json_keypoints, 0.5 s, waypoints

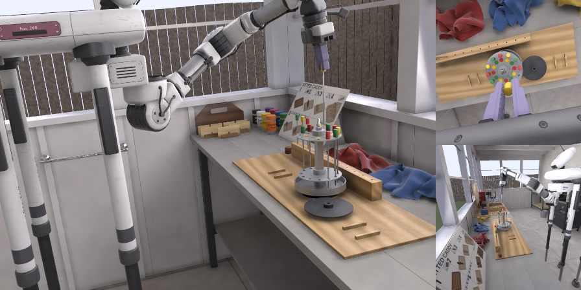R 753 -142 1261, 18 0 -98, -1 -100 -1, 13. Base. Camera 111 -1238 1376, 25 93 -26, 96 -28 -8
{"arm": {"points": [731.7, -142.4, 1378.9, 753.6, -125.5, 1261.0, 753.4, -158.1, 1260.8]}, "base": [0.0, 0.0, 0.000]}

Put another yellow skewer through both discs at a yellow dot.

{"arm": {"points": [715.4, -154.9, 1376.6, 736.6, -140.9, 1258.5, 736.5, -168.5, 1258.4]}, "base": [-0.1, -0.2, 0.000]}
